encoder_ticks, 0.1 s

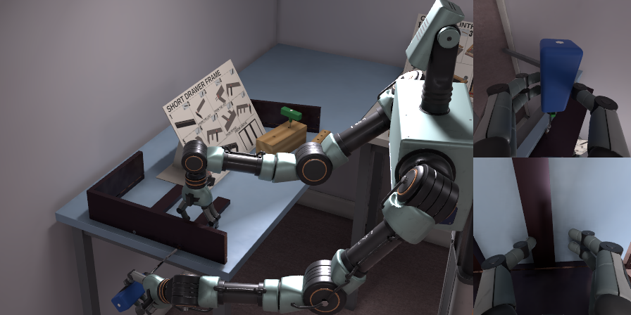R joints 47 -12 52 -9 -100 -153, 624 -123 31, -2 -2 -100, -94 34 1, 51, tips 0 -35 145, 12 33 147, -12 34 146. L joints 31 3 57 48 -45 132, 736 153 13, 70 -49 -52, 51 -17 84, 35, tips 0 29 146, 12 -23 144, -12 -23 144. Torso joints 736. Base. Camera 264 1552 1270, 13 -85 -51, -99 -15 0
2581,1906,2634,1942,907,313,51,0,-35,145,12,33,147,-12,34,146,2402,2082,2691,2594,1535,3552,35,0,29,146,12,-23,144,-12,-23,144,736,0,0,2048

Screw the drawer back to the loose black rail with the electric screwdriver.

2616,1920,2511,1976,936,317,55,0,-39,148,12,34,147,-12,34,147,2420,2080,2656,2602,1545,3538,20,0,-11,128,12,9,128,-12,10,127,734,0,0,2048
